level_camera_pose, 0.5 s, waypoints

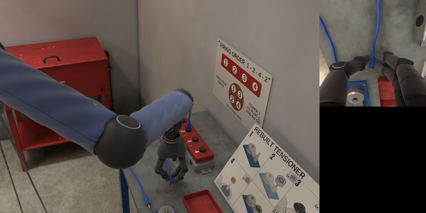R 52 954 977, 1 100 0, 98 -1 18, 7, tips 0 -16 176, 15 13 178, -15 14 178. Base. Camera 1865, 0 54 84, 100 -1 0
R513739494501600500598499518007t500500500i500500500m500500500 B500500500

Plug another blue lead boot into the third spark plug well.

R519727496546588510586453520000t500514494i500490496m500489496
